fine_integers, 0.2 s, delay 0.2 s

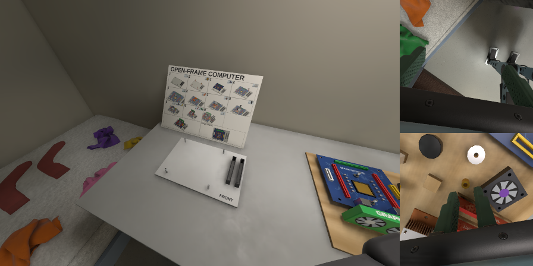R 227 -703 61, 0 1 -100, 97 25 0, 23. L 358 460 102, -1 0 -100, 0 -100 0, 110. Base. Camera 222 -14 438, 74 -13 -66, -17 -99 0
22726,-70312,6130,-19178,-24846,-82,2255,35794,46018,10250,31382,-5,-108,11000,0,0,0

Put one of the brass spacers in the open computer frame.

22641,-70044,6023,-18423,-25409,-77,2254,35788,46021,10245,31383,-5,-112,11000,2,2,0
